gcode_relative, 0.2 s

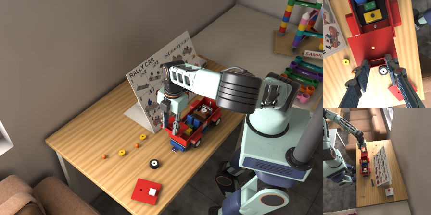R 375 40 159, 1 1 -100, -91 41 -1, 36. Base. Camera 192 845 1138, 18 -66 -73, -96 -28 1

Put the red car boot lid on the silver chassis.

G91 G1 X-20.2 Y-20.5 Z-2.8 A-0.2 B-0.1 C0.2 S28.6
